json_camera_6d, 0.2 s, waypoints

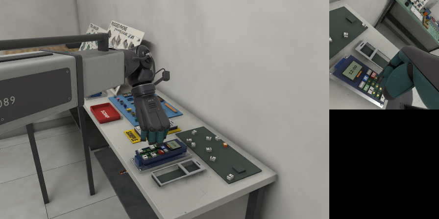R -21 92 760, -6 84 54, 48 50 -72, 0, tips 23 46 82, 18 51 119, 6 37 89, -9 32 80, -21 32 73. Base. Camera 479, 1 -90 -43
{"arm": {"position": [-0.021, 0.092, 0.760], "rotation": [0.877, -0.213, 0.431, 0.477, 0.499, -0.723], "gripper": 0.000, "thumb": [0.023, 0.046, 0.082], "index": [0.018, 0.051, 0.119], "middle": [0.006, 0.037, 0.089], "ring": [-0.009, 0.032, 0.080], "little": [-0.021, 0.032, 0.073]}, "base": [0.000, 0.000, 0.000]}

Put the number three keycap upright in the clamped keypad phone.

{"arm": {"position": [-0.021, 0.099, 0.764], "rotation": [0.877, -0.214, 0.431, 0.477, 0.499, -0.723], "gripper": 0.000, "thumb": [0.022, 0.045, 0.080], "index": [0.018, 0.051, 0.120], "middle": [0.006, 0.036, 0.086], "ring": [-0.009, 0.032, 0.079], "little": [-0.019, 0.033, 0.071]}, "base": [0.000, 0.000, 0.000]}
